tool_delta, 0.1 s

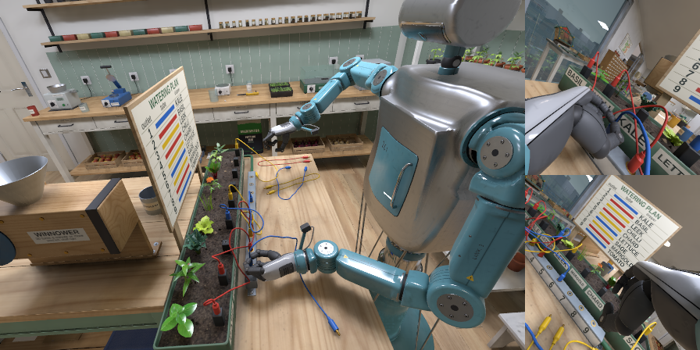R 6 479 926, -43 89 -15, -85 -45 -29, 12, tips 18 28 106, 17 66 108, 6 43 74. L -82 585 473, -83 20 52, 55 8 83, 0, tips 19 -37 106, 19 -54 107, 7 -44 64. Base. Camera 652, -4 54 84, 100 7 0

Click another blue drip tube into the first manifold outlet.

R500501501500500500500t500500500i500500500m499500500 L483502502500498499501t502477484i505521484m500500500
